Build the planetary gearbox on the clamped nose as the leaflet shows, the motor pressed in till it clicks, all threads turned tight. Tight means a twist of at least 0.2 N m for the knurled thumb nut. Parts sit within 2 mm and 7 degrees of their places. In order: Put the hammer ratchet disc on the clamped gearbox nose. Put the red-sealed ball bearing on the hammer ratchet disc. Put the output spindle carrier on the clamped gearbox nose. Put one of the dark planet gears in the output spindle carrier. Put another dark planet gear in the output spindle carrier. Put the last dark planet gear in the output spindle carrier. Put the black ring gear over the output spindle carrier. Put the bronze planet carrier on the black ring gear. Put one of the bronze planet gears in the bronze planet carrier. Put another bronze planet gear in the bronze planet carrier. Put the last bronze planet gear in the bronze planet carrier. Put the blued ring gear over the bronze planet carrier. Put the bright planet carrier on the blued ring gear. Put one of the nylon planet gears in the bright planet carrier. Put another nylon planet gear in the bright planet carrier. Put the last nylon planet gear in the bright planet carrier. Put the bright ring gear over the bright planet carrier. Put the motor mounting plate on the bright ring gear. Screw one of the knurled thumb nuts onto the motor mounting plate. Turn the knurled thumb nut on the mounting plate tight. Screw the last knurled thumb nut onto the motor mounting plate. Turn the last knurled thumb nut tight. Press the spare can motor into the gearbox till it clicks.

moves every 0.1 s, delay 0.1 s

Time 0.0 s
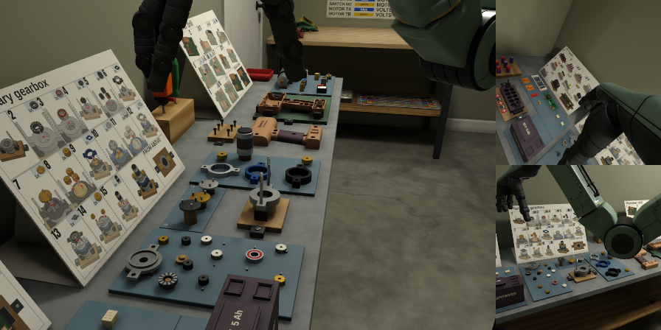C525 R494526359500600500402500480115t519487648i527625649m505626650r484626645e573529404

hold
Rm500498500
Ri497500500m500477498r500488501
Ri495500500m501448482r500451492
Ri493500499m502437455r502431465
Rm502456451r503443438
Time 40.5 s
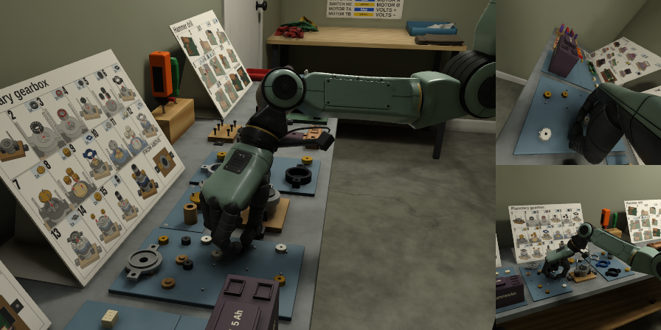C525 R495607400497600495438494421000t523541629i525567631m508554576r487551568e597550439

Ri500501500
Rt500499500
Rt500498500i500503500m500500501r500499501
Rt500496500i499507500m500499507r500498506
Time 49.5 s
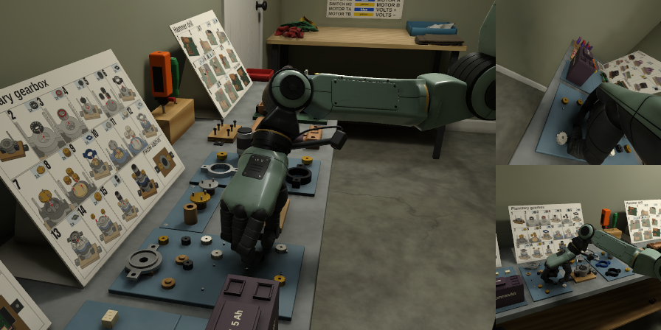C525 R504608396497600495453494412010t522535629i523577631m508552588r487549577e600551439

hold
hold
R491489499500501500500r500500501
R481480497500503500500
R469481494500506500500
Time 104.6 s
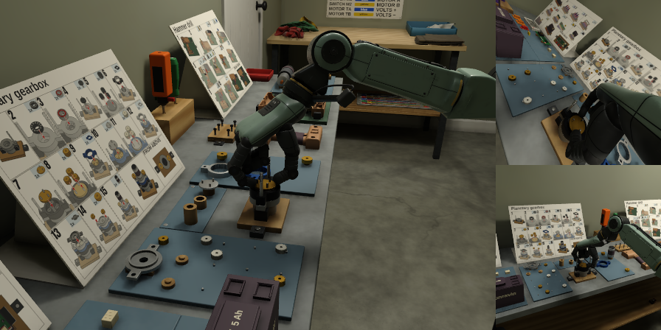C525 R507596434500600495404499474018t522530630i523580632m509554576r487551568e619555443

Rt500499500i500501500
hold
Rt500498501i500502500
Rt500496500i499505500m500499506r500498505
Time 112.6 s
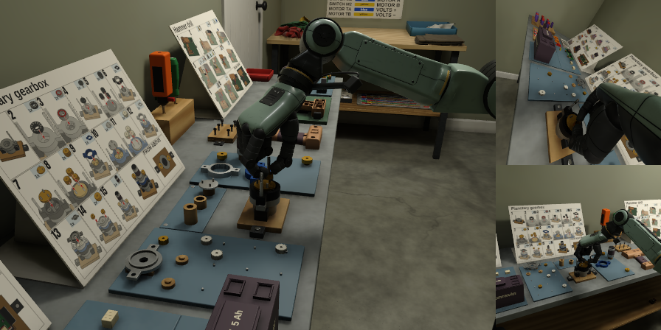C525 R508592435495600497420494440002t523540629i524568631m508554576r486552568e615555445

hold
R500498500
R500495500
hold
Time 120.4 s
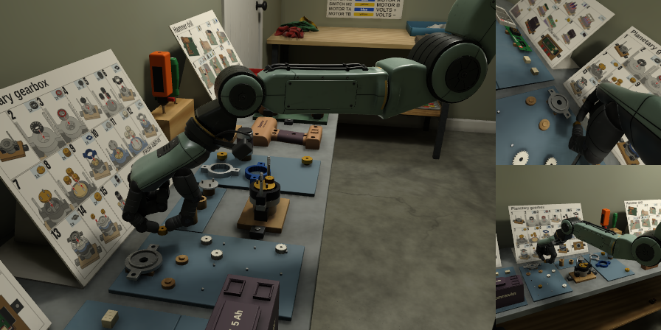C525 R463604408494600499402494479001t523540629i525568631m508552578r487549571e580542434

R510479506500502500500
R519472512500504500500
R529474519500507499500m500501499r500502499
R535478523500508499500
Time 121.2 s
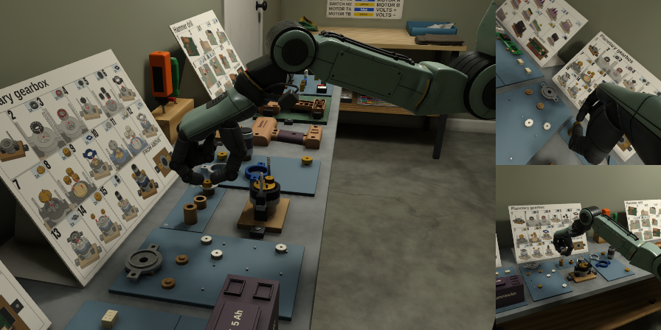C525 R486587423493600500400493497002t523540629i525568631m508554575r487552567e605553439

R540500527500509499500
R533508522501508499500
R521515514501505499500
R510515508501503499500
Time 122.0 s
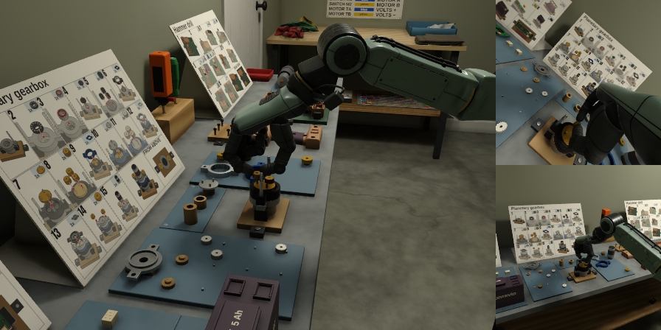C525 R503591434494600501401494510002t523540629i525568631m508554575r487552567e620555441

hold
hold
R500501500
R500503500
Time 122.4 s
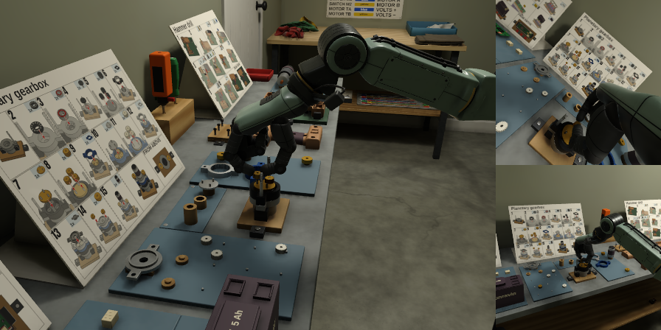C525 R503591434494600501401494510002t523540629i525568631m508554575r487552567e620555441

R500504500
R500504500
hold
hold
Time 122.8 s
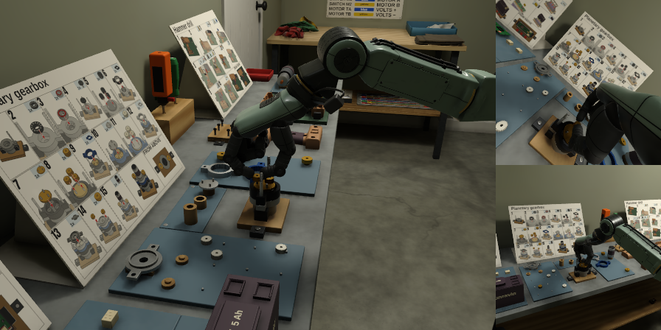C525 R503592434494600501401494510002t523540629i525568631m508554575r487552567e620555441

R500502500
R500501500
R500498500
R500496500
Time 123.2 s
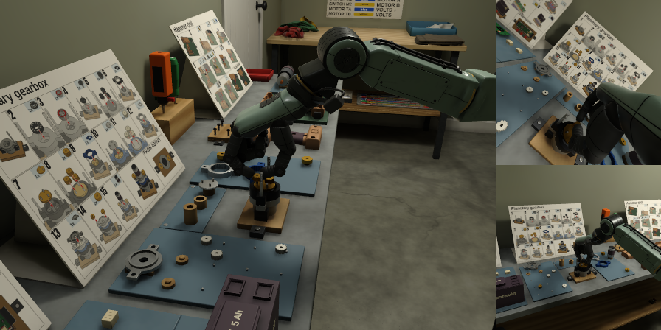C525 R503592434494600501401494510002t523540629i525568631m508554575r487552567e620555441

R500496500
hold
hold
hold
R500501500
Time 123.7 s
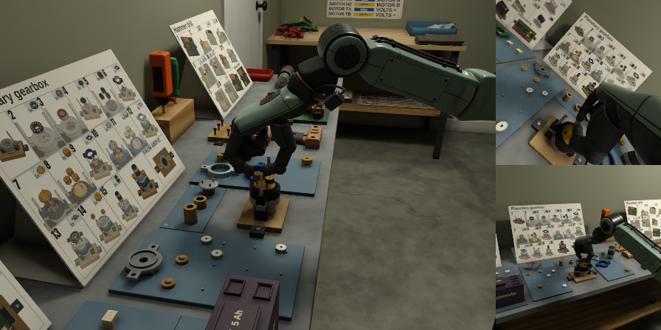C525 R503591434494600501401494510002t523540629i525568631m508554575r487552567e620555441

R500503500
R501504499
R501504500
hold
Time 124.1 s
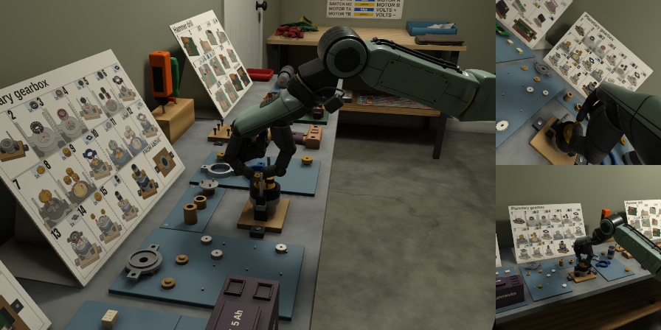C525 R503592434494600501401494510002t523540629i525568631m508554575r487552567e621555441

hold
R500502500
hold
hold
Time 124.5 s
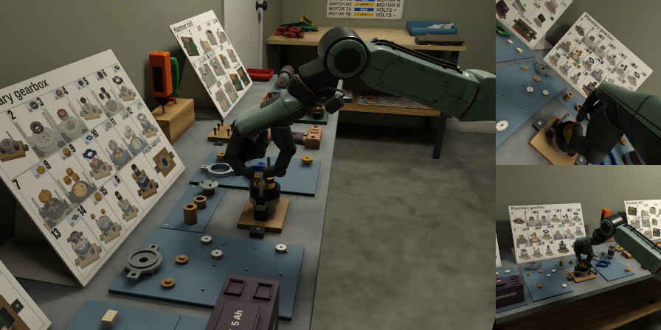C525 R503592434494600501401494510002t523540629i525568631m508554575r487552567e621555441

hold
R500498500
R500496500
R500496500
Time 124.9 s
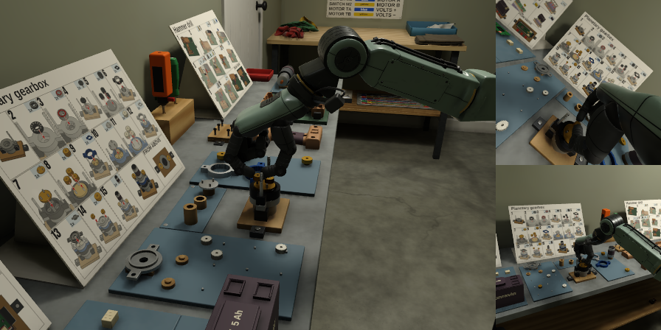C525 R503591434494600501401494510002t523540629i525568631m508554575r487552567e621555441

hold
hold
hold
R499501501
R498503501
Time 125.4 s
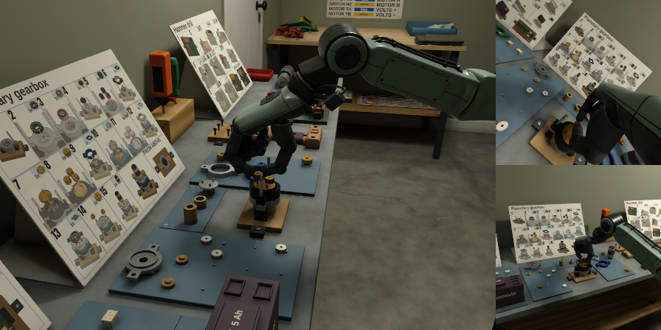C525 R503591434494600501401494510002t523540629i525568631m508554575r487552567e620555441

R499504501
R500504500
hold
hold
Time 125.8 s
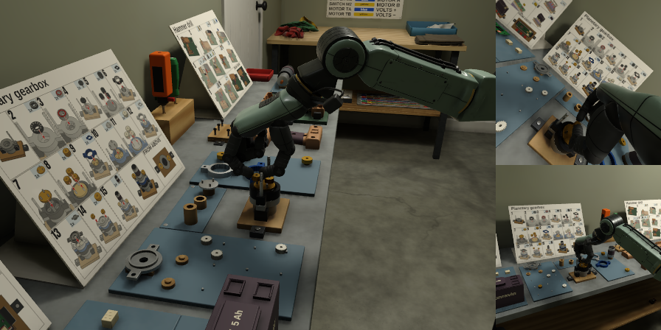C525 R503592434494600501401494510002t523540629i525568631m508554575r487552567e620555441

hold
R500498500
R500495500
hold
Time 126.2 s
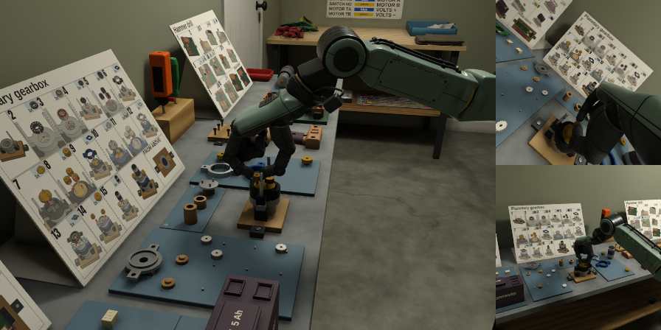C525 R503591434494600501401494510002t523540629i525568631m508554575r487552567e620555441

hold
hold
R500501499
R500502498
R500504499
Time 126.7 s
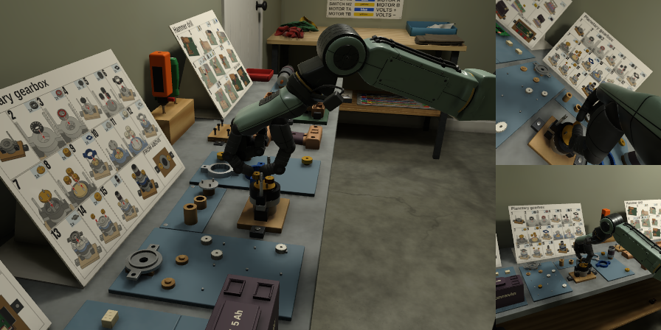C525 R503591434494600501401494510002t523540629i525568631m508554575r487552567e620555441

R500504500
R501503500499500500500
hold
hold
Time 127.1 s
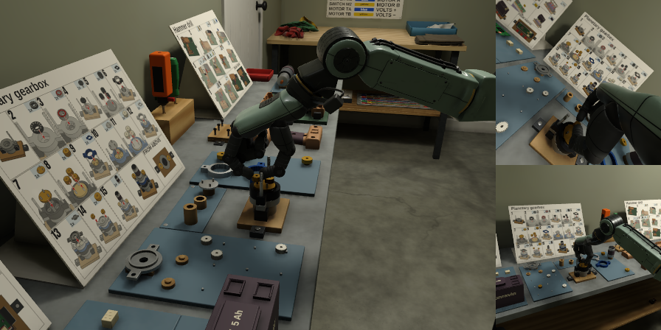C525 R503592433494600501401494510002t523540629i525568631m508554575r487552567e620555441

R500501500
hold
R500498500
R500495500
hold
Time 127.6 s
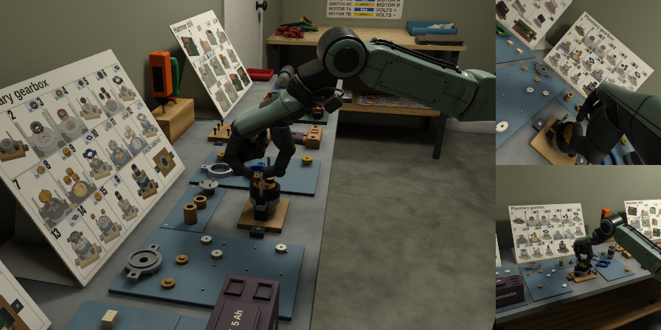C525 R503592433494600501401494510002t523540629i525568631m508554575r487552567e620555441

R500498500
hold
hold
R500501501
R501503502
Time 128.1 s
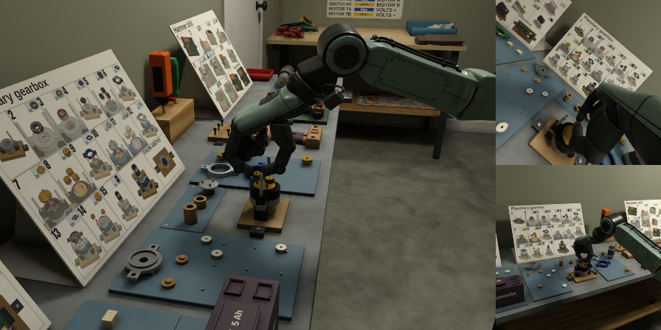C525 R503591433494600501401494510002t523540629i525568631m508554575r487552567e620555441

R501504501
R501504500
hold
hold
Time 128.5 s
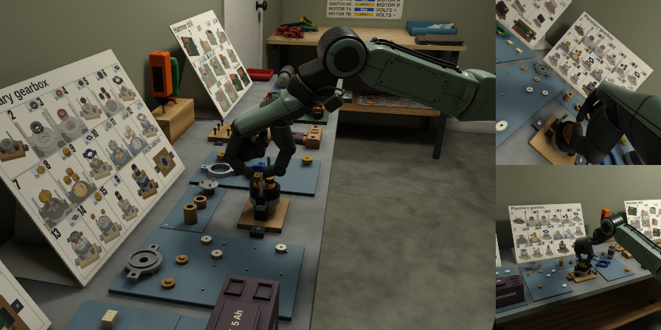C525 R503592434494600501401494510002t523540629i525568631m508554575r487552567e621555442

hold
R500502500
R500504500
hold
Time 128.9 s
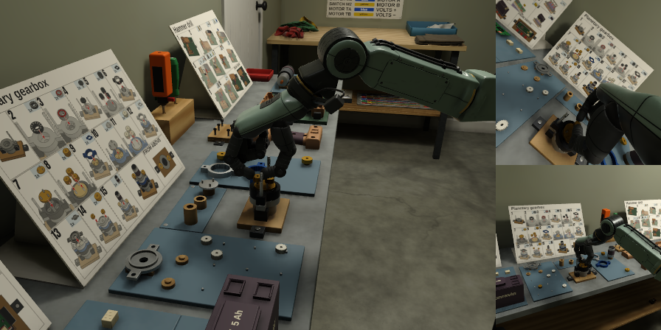C525 R503593434494600501401494510002t523540629i525568631m508554575r487552567e621555442

hold
hold
Rt500504498i500497499
Rt500501499i500499499
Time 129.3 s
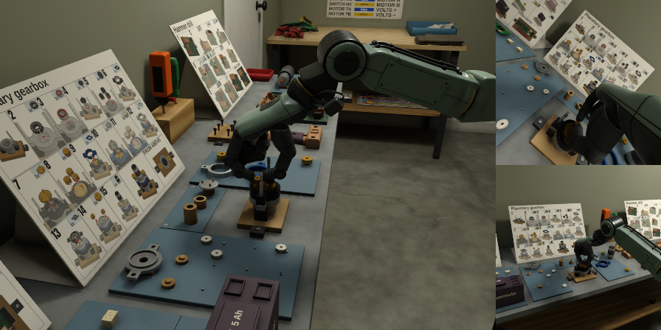C525 R503593434494600501401494510002t523540629i525568631m508554575r487552567e621555442

Rt500499500i500501500
hold
Rt500498500i500501500
Rt500497500i499505500m500499506r500498505
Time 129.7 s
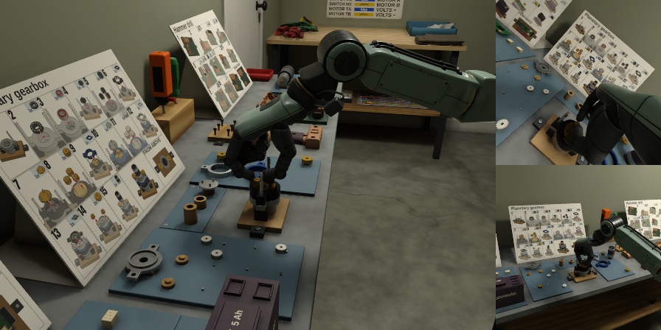C525 R503593434494600501401494510003t523540629i525569631m508554575r487552567e621555442

Rt500499500m500498509r500497508
Rm500498509r500497508
Rt500501500m500500507r500499506
Rm500501504r500500504
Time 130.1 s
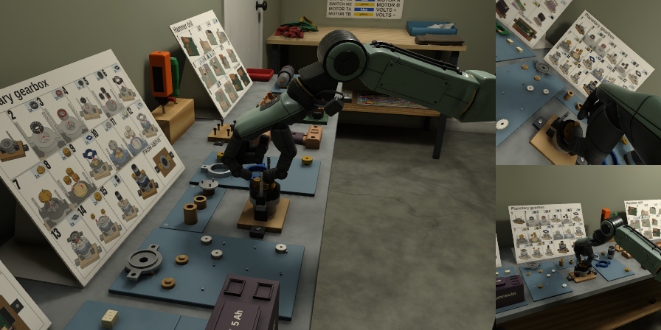C525 R503593434494600501401494510005t522538629i524574631m508552585r487548576e621555442

Rm500500503
Rm500500502
Rr500500501
R500498499t500499500i500502499
R500485496t500497500i500503499
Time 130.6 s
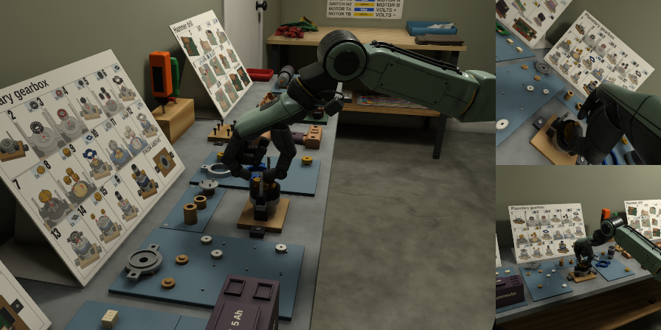C525 R503593434494600501401494510005t522539629i524574631m508552589r487549579e621555442

R499473489500499500500
R498475475500498500500
R496485462500497500500
R495497456500497500500
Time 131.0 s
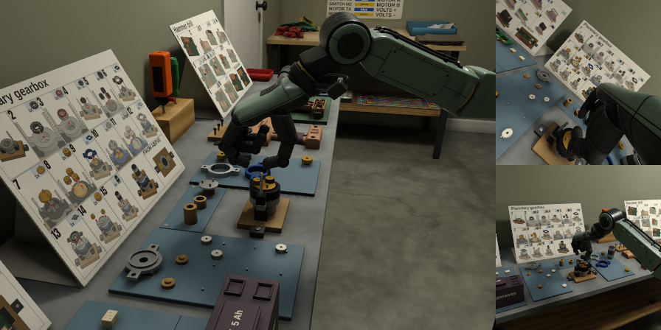C525 R503584426494600500401494509009t522536629i524577630m508552589r487549580e617555440

R496507454500496499500
R496513454500496500500
R496517456500497500500
R496519457499497500500
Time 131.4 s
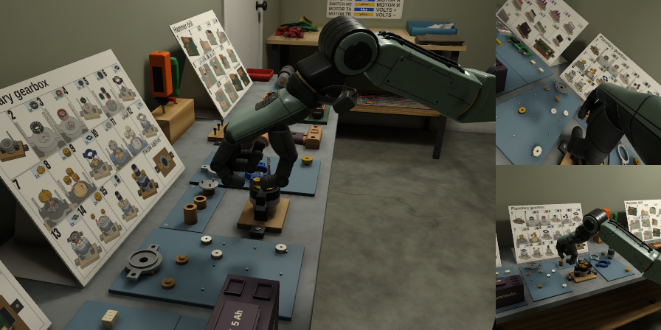C525 R500588406494600501400494503009t522536629i524577630m508552589r487549580e612554436

R496521458499496500500
R496523459
R497524462499497500500
R498520470499497501500
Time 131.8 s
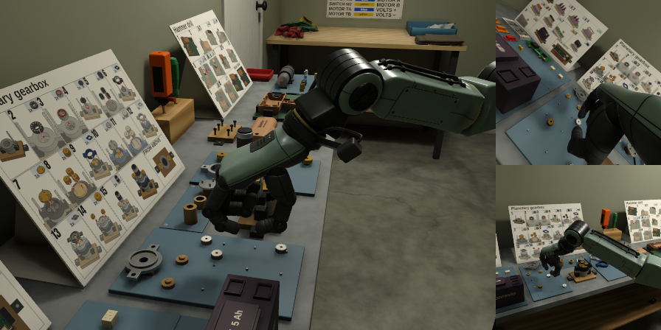C525 R499597387495600501400495499009t522536629i524577630m508552589r487549580e607553430

R499516480499498501500
R499508490
hold
hold
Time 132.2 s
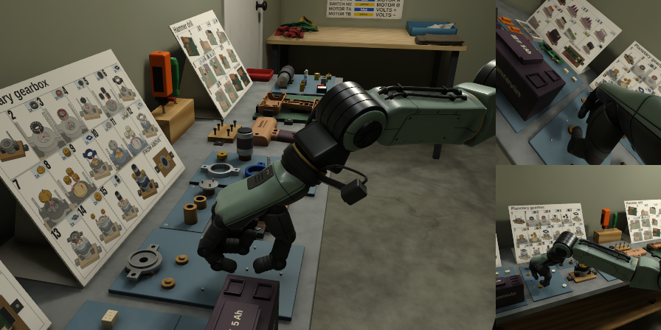C525 R498603380494600500400494496009t522536629i524577630m508552589r487549580e606552428

R500501501
R500502501
R500507500
R501512500
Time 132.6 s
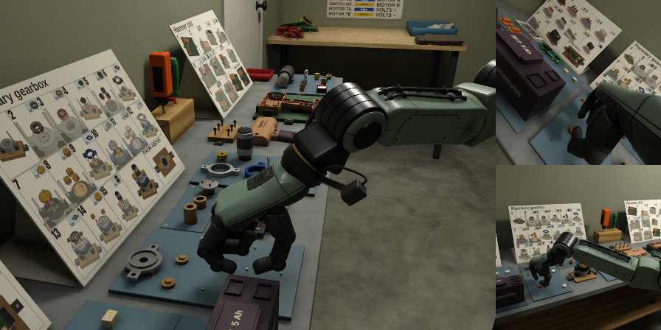C525 R498603380494600500400494496009t522536629i524577630m508552589r487549580e606552428

R501512500
R501510501
R500505500
hold
